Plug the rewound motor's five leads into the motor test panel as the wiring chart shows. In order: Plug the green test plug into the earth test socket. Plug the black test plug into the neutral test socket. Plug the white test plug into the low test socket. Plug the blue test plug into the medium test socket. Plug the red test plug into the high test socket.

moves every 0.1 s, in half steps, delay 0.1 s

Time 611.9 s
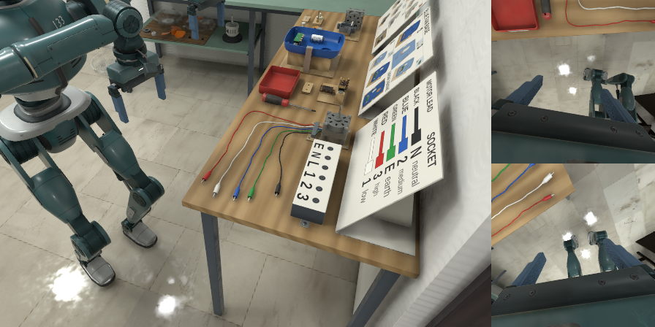C544 R438624425499600500441500419110e382579375 L473613512501600500441501419110e430570573

hold
B503498502
B512494506
B525489512
B537485518
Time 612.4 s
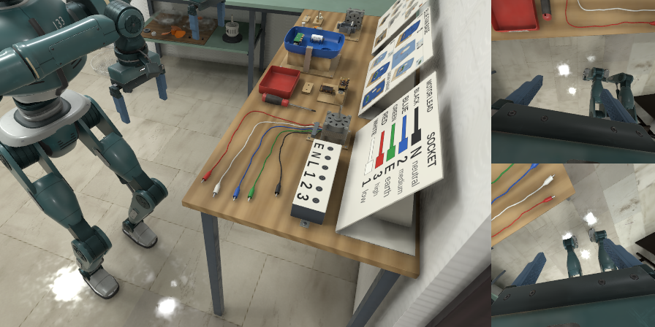C544 R440624423500600500442500419110e384579373 L474613511501600500442500418110e431570571

B546481523
B552478526
B556476528
B557476529
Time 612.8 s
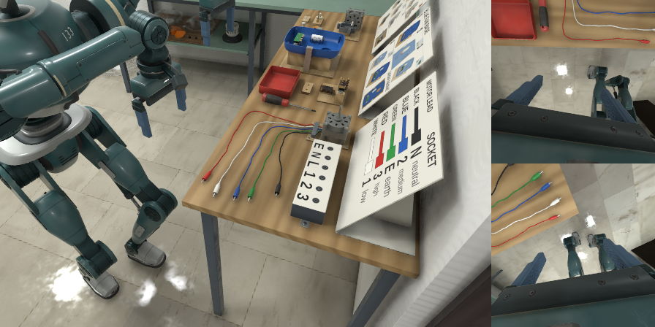C544 R456624410499600500448500415110e401579359 L483613500501600500448500414110e435570559

B554477527
B549479525
B542482521
B532486516
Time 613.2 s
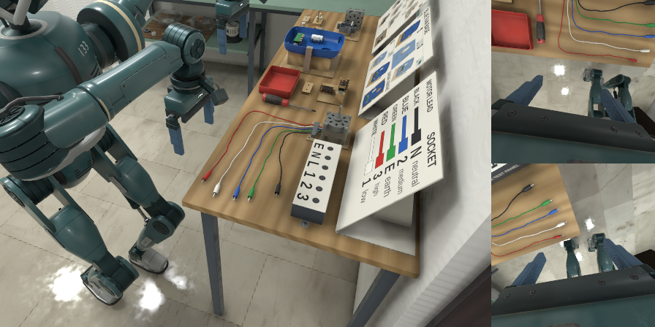C544 R474624398499600500455500411110e425579341 L494613489501600500455501411110e441570544

B521491511
hold
hold
hold
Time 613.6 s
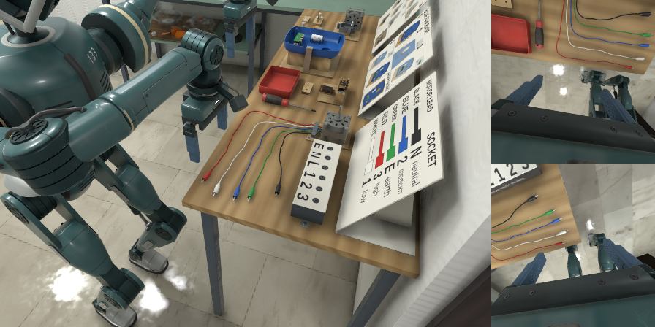C544 R480624394499600500458500409110e435579335 L498613486501600500458501409110e444570538

hold
hold
hold
hold
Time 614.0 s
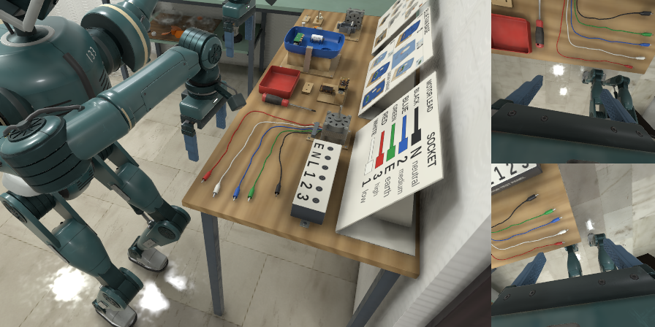C544 R480624394499600500457500410110e434579335 L497613486501600500458501409110e444570538

R490500478
R478500452
R468500430
R460500418
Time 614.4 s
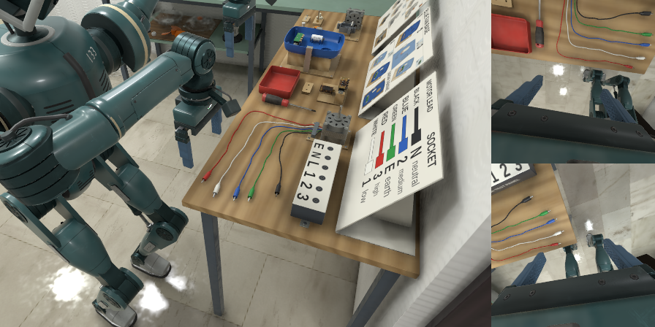C544 R477624387500600500458500409110e432579330 L497613486501600500458500409110e444570538

R457500412
R457500412
R457500412
R460500415
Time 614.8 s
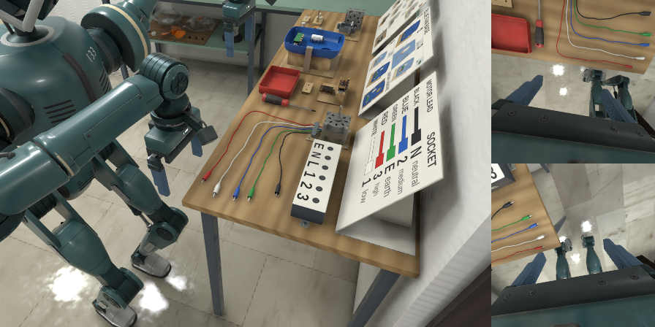C544 R467624368500600500458500409110e420581314 L497613486501600500458500409110e444570538

R465500427e440502456
R473500445e454504468
R487500470e476504485
R495500490
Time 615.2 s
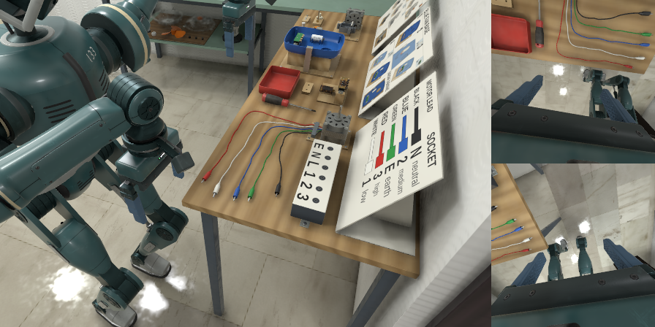C544 R461624354500600500457500409110e407583304 L497613486501600500458500409110e444570538

R500500500
hold
hold
R500500500 L503502500498498499500
L506508500494490500500
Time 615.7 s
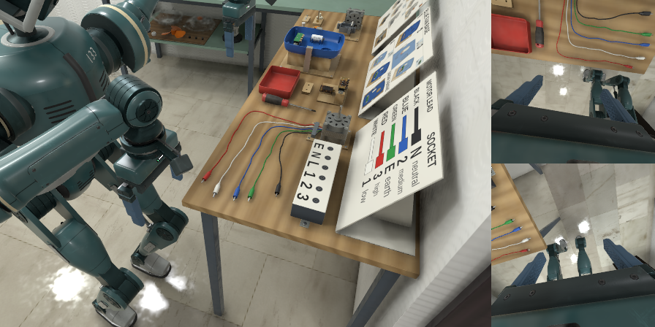C544 R460624354500600500457500409110e406583304 L497613486501600500458501409110e444570538

L510518498490480502500
L515526495485470503500e509538514
L522534490478460504500e515556516
L529544482475452507500e515562516
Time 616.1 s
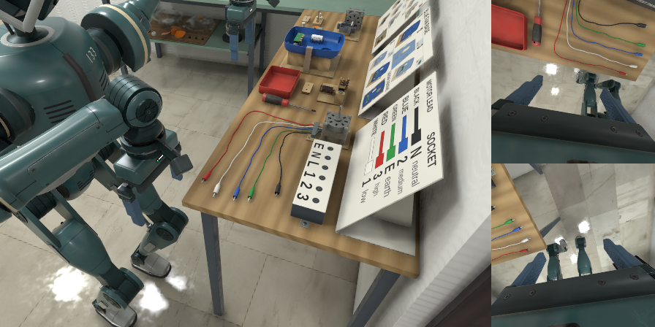C544 R460624354500600500457500409110e406583304 L499617486500600493471493405110e445575540

L531552474474448512500e523570510
L533558459470444516500e527576505
L535562448469440521500e534580498
L535564432471440528500
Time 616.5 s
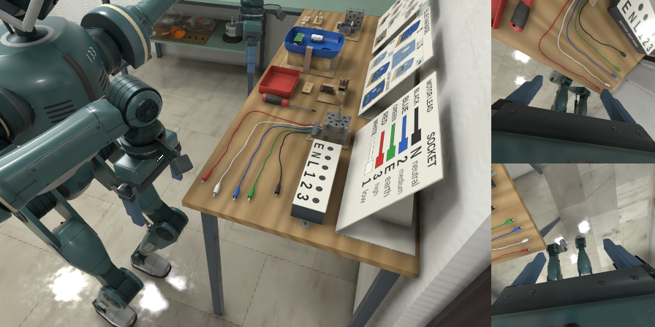C544 R460624354500600500457500410110e406583303 L506628480499596472511472405110e450590542

L532562417472442532500e548582478
L529560403476444537500e553574466
L522554392479448537500e552568458
L516546384483454538500e555560449
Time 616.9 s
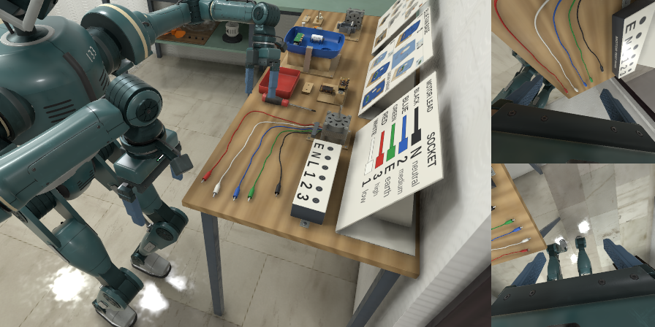C544 R460624354500600500457500410110e406583303 L513642462493587451558463427110e460608537

L507542382487458539500e554548444
L501532379491464537500e552540440
L496526385495470533500e548532438
L491518397498474527500e540522445
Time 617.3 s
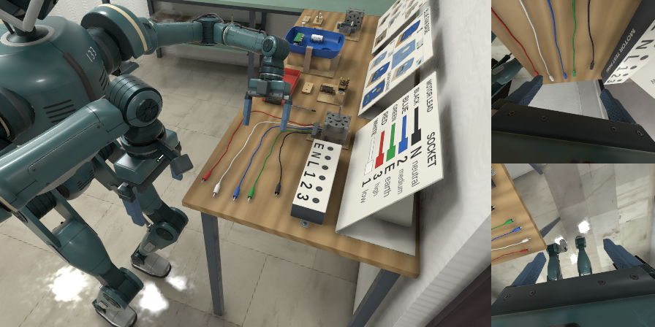C544 R460624354500600500457500410110e406583303 L515651436486578439586479453110e472620524

L488514413499478523500e532512454
L488510429499484520500e527510457
L490506444501488514500e520508465
L493504462502492510500e515500476
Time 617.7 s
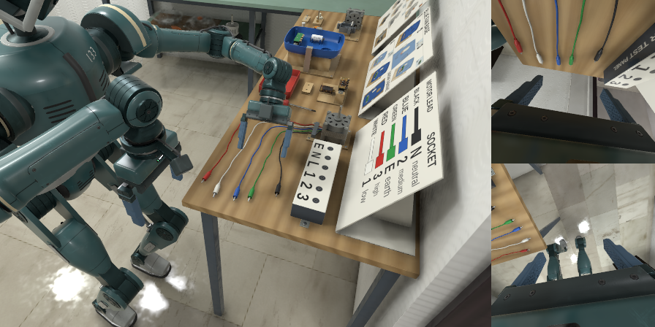C544 R460624354499600500457500410110e406583303 L513655416482575436595495468110e480624513

L494502482500496506500
L498500493
hold
hold
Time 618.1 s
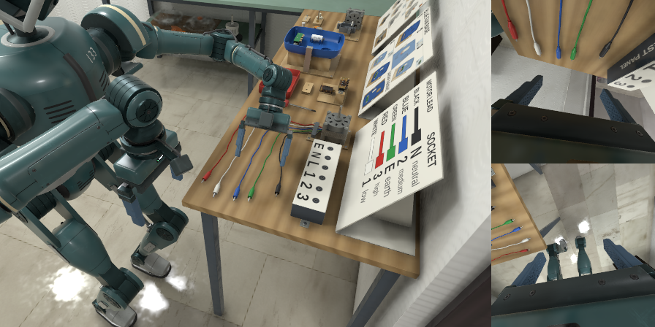C544 R460624354499600500457500410110e406583304 L512655411481574436596500472110e482624509

L497508497500500500460
L494516492500500500460
L491524486500500500460
L489530485500500500460
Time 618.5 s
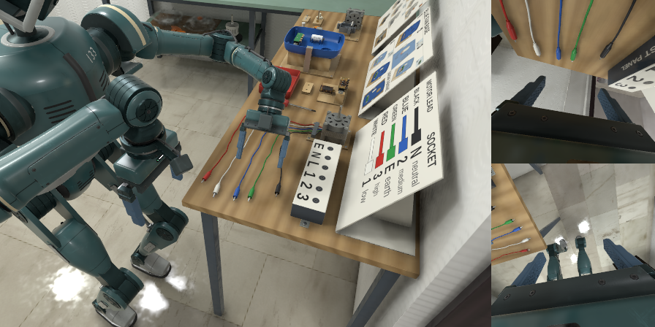C544 R460624354500600500457500409110e406583304 L511657410481574436596500472096e482625509

L491534486501500498460
L492536488500500500460
L494536489500498500460
L495536490500498500468
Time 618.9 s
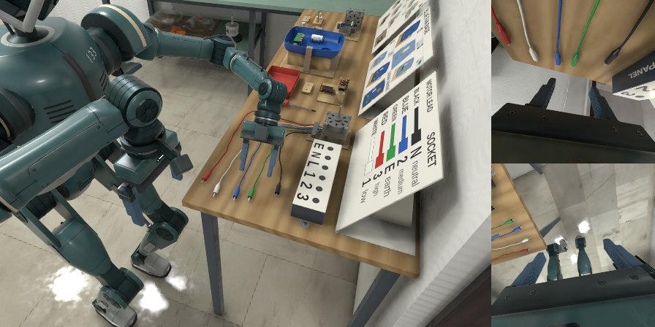C544 R460624354500600500457500409110e406583304 L509664407481574436596500472060e482628507

L494536492
L494536492
L495534493
L498530496
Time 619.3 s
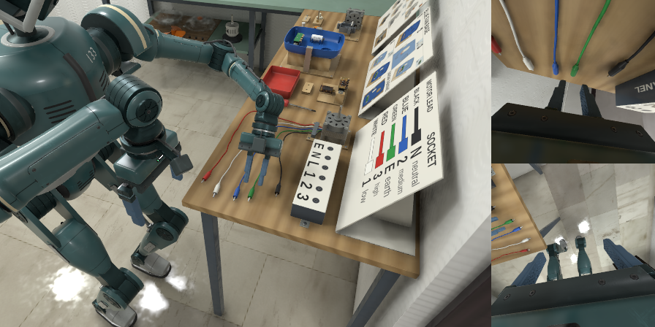C544 R460624354500600500457500409110e406583304 L508672405481574436596500472028e481631506

L498530499
L498528499
L500520500
L502512501
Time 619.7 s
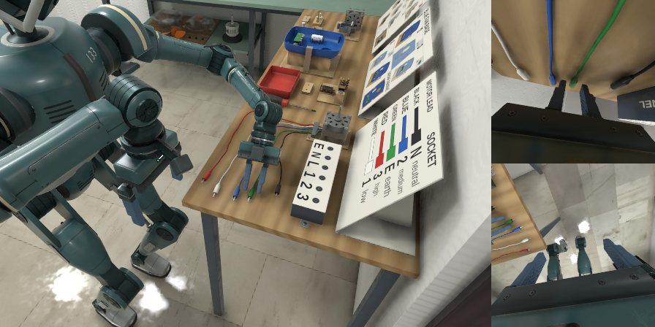C544 R460624354500600500457500410110e406583304 L507679404481574436596500472028e481634505

hold
L500502500
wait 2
L500502500500500500472
hold
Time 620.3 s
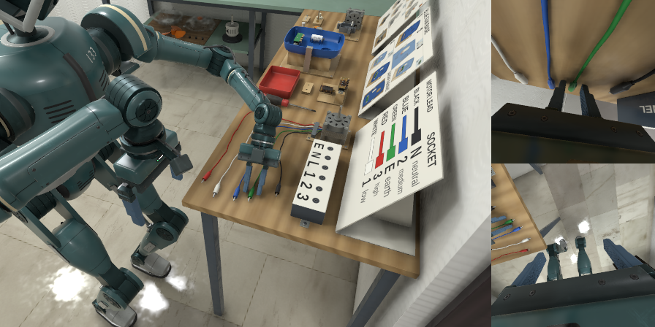C544 R460624354500600500457500410110e406583304 L507680404482574436596500473028e480634505

hold
hold
hold
hold
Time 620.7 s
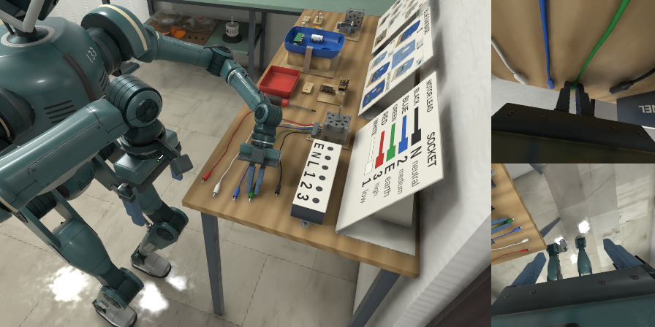C544 R460624354500600500457500410110e406583303 L507680404482574436596500473012e480634505

L500496500503502497500
L500484503507506492500
L509468508515510486500
L519456514521514479500
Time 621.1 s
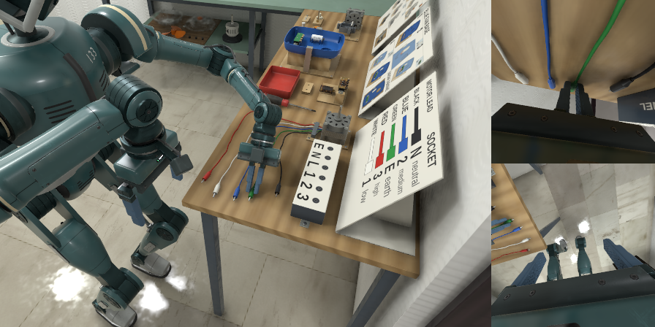C544 R460624354499600500457500410110e406583304 L507679405482576438596498471012e481633505

L530450521528520471500
L542450531532524467500
L554454539534526464500
L560462541536526462500e522452477
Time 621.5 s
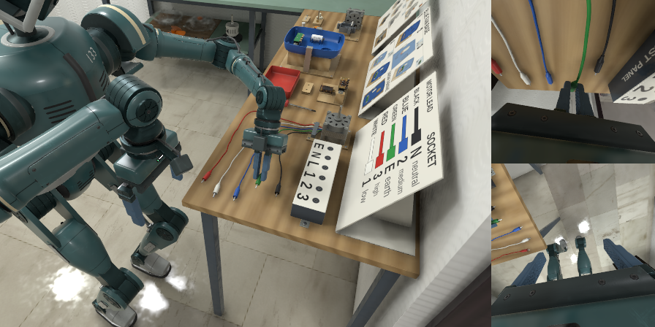C544 R460624354499600500457500410110e406583304 L514668409492589456589486456012e486625501

L565466541536526462500
L568470543534526464500
L571474546534524464500
L573478545536524462500
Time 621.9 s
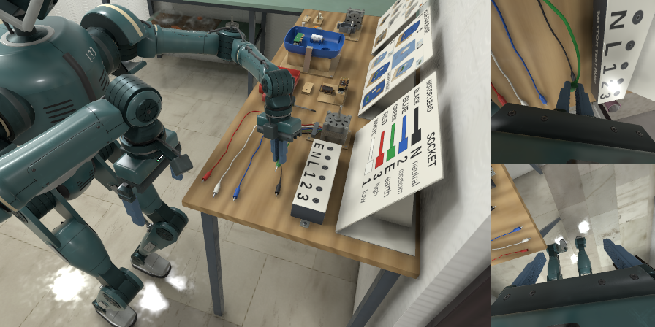C544 R460624354500600500457500410110e406583303 L528661419512597480572478435012e490616497

L574482543536526462500
L574484543536526462500
L577486543536526462500
L577490540534524464500e502484501
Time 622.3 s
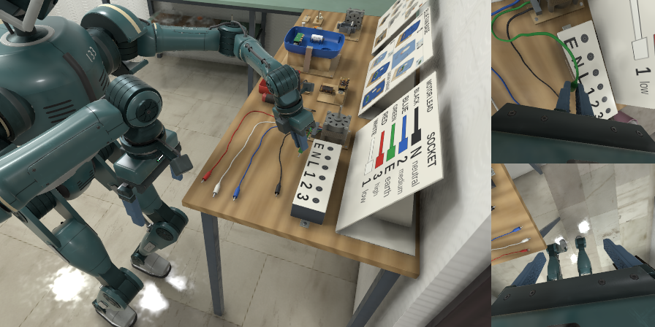C544 R460624354499600500457500410110e406583303 L544656428538592502552480417012e491612495

L574496537534524464500
L567498532533524465500
L551504523526522470500
L538506514521516476500
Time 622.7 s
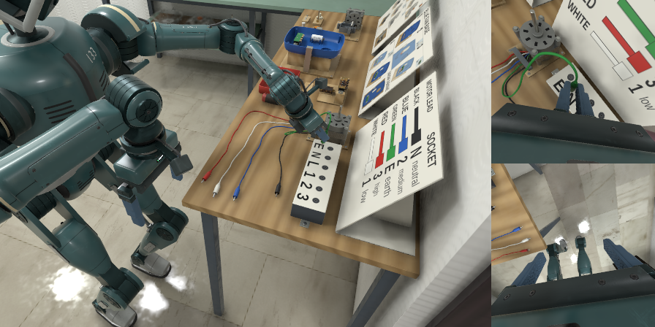C544 R460624354499600500457500410110e406583304 L560654437563577515531493405012e491610495

L522506508513510485500
L507504501505504494500
L500502500
hold
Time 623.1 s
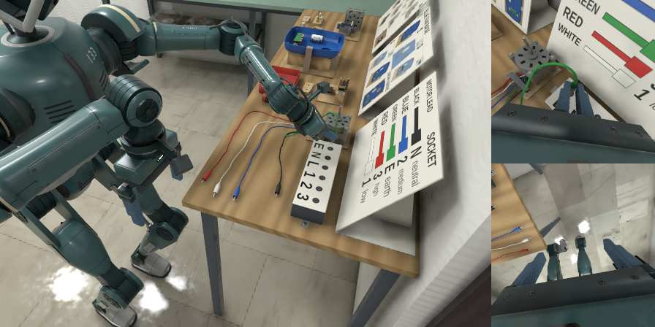C544 R460624354500600500457500410110e406583304 L566655439573566517523500403012e491611495

L500500500
L500502500
L500510500
L500518500
L501520498
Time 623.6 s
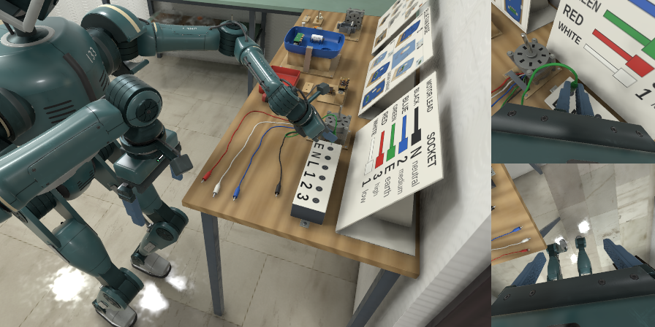C544 R460624354500600500457500409110e406583304 L565657439573567517523500403012e491611495

L501518498
L500518500
L499518502
L499524502
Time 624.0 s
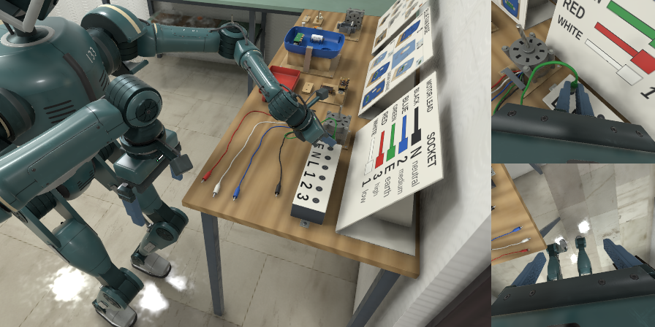C544 R460624354500600500457500410110e406583304 L566661438573566517523500403012e491613495

L500530500
L500528500
L500530503e501502496
L500530503
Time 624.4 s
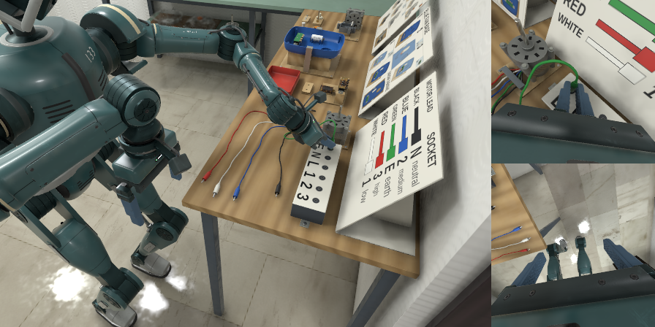C544 R460624354500600500457500409110e406583304 L566663438574565517523499403012e491615494

L499520502
L499512502
L499506502
L499500502
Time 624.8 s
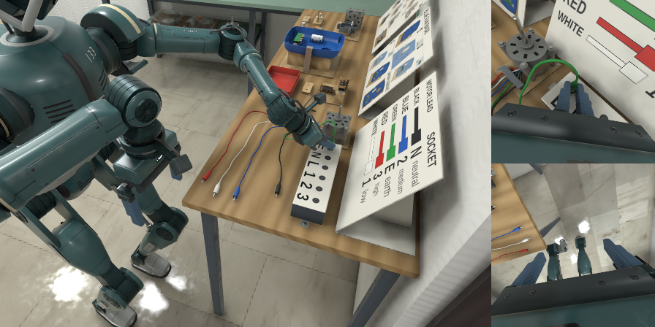C544 R460624354500600500457500410110e406583303 L566663438574565517523499403012e491614494

L499496502
L499494502
hold
hold
L499496502500500500516
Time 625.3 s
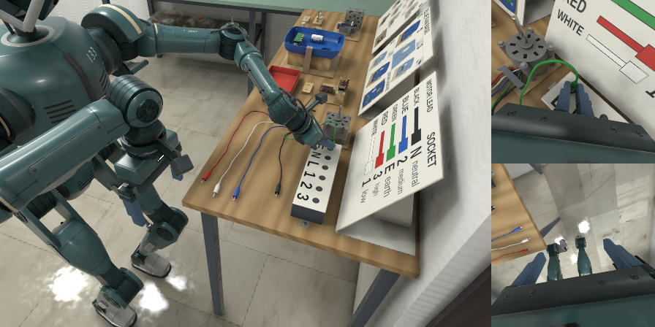C544 R461624354499600500457500410110e406583303 L566663438573567517522500403012e491614494

hold
L497496500
L498496499
L496496499
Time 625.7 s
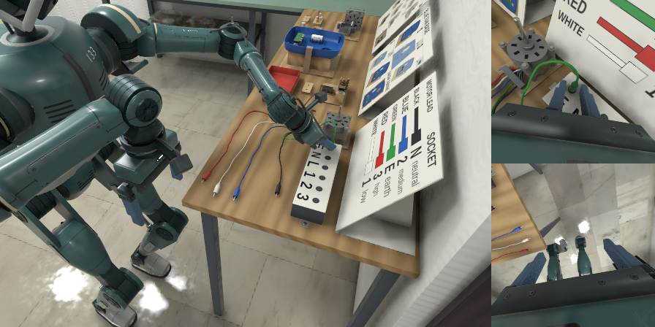C544 R460624354500600500457500409110e406583304 L565663439573567516522500403028e491613495

L491492498499498502500
L483488496495494506500
L473484492490490512500
L464480487482484521500
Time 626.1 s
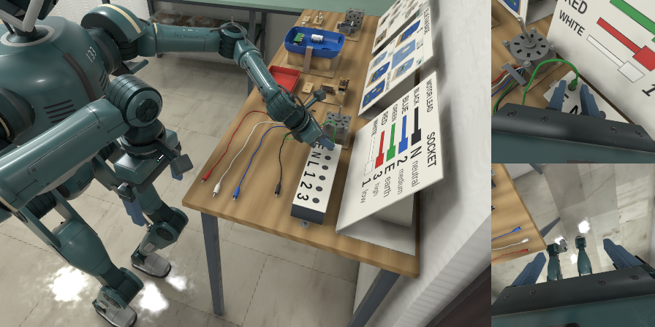C544 R460624354499600500457500409110e406583303 L563661438571568517524498403028e491613495

L456478483475480526500
L452482476471476530500
L451488474468474533500
L450492470468474533500e502494494
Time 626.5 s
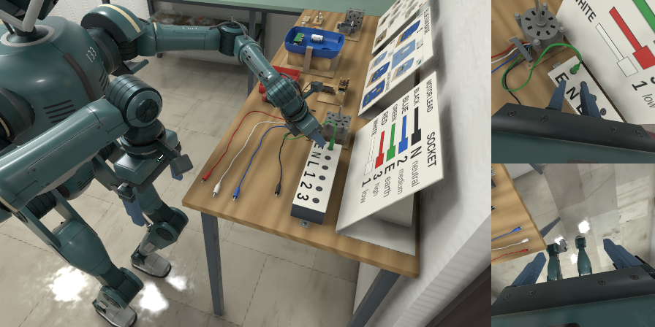C544 R460624354499600500457500409110e406583303 L554657434555583512539487409028e491611495

L448498465468474533500
L451502462468474533500
L452508461467472535500
L456514459468472533500
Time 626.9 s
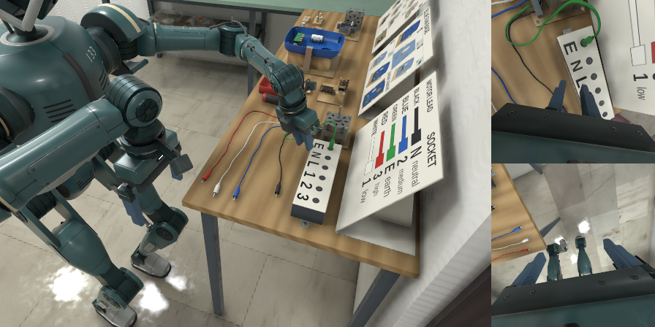C544 R460624354500600500457500410110e406583303 L543656427531595499561479423028e492612494

L459518459468474533500
L462522459467474532500
L466528460467474532500
L469532462468474533500
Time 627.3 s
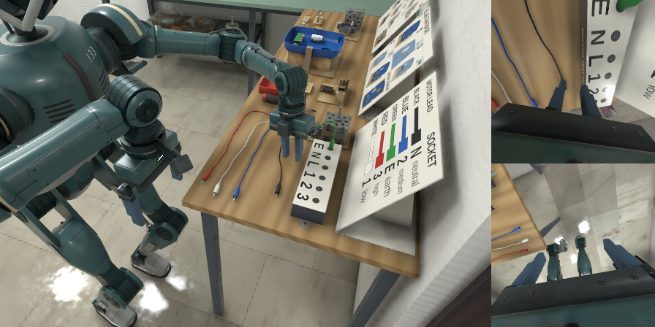C544 R460624354500600500457500410110e406583303 L533660418509597479580481443028e491617493

L475534465468474533500e489530509
L480536472468474533500
L486534480469476529500
L493528486475482523500
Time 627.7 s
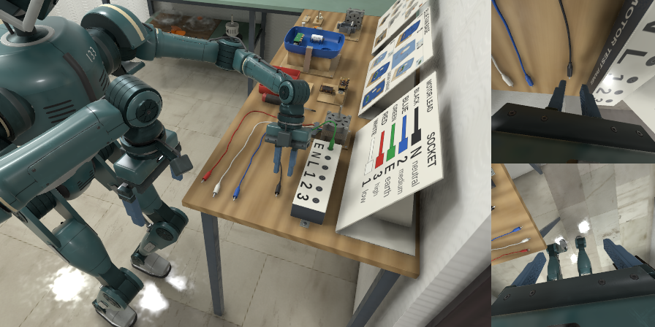C544 R460624354499600500457500410110e406583303 L528667410491589456593492464028e488624495

L497520492483486517500
L498510496
L500502500499498502500
hold
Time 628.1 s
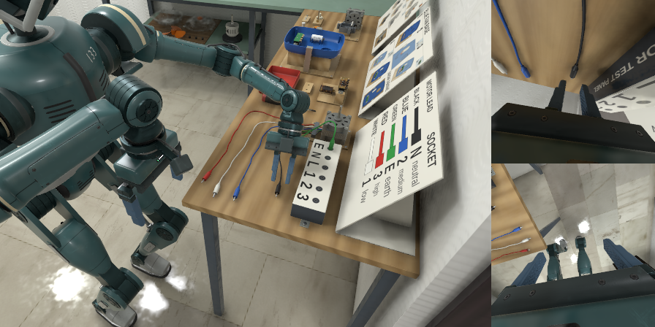C544 R460624354500600500457500410110e406583303 L527672408486581443597500475028e486629496

hold
L497518500497500500500
L496534502497498500500
L497538500
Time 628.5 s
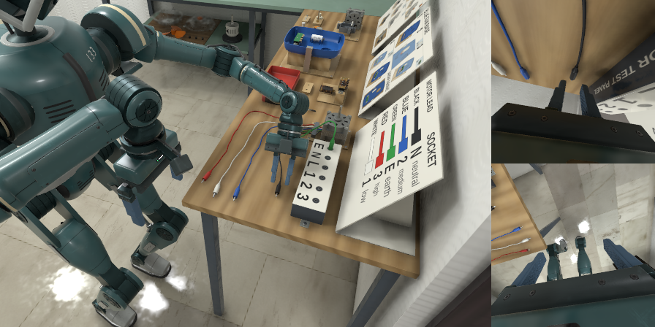C544 R460624354500600500457500410110e406583303 L526674408486580442597500475028e486630497

L500530500499498502500
L500522500
L499512502
hold
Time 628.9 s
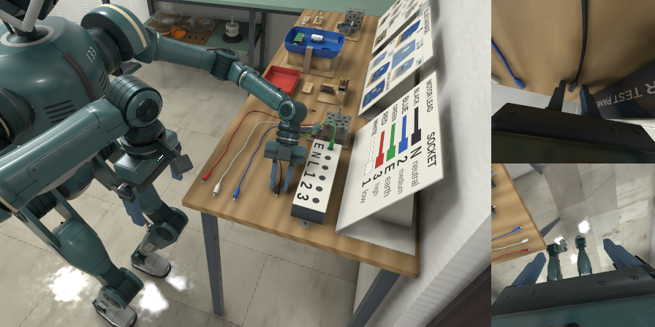C544 R460624354500600500457500409110e406583303 L526680408486580441597500477028e484633497

L500504500
hold
hold
L500504500500500500472
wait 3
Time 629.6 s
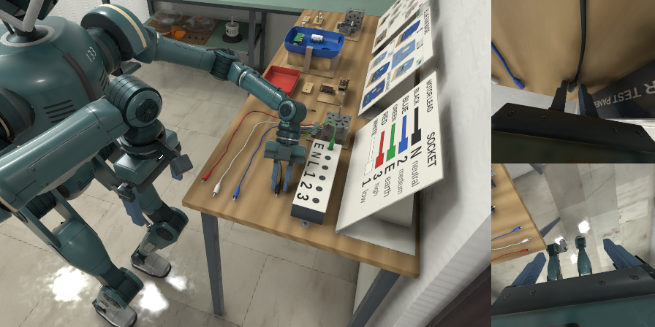C544 R460624354499600500457500410110e406583303 L526680408486579441597499477018e484633497

hold
hold
L497500500504502498500
L499492502508506494500
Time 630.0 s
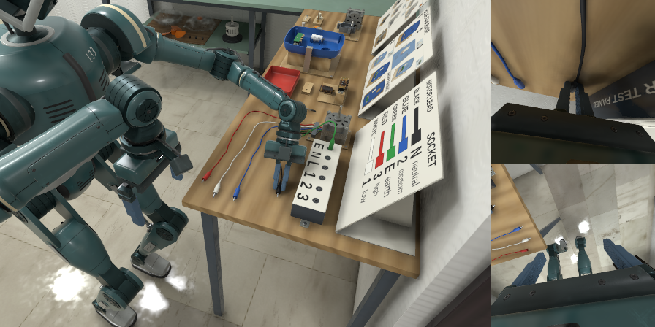C544 R460624354500600500457500410110e406583303 L526680408486580441597499477012e484633497

L502480504515510486500
L506466508521516479500
L512460510528522471500
L517456514533524468500
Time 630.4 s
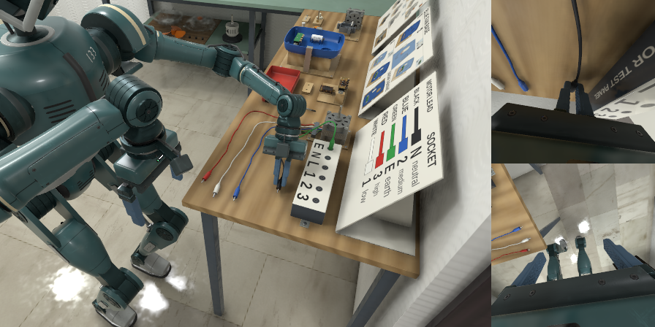C544 R460624354499600500457500410110e406583303 L527675410492588453594491467012e486629496

L523454520536526465500
L528456522536528465500
L536458523536528465500e516454482
L540462524537526463500
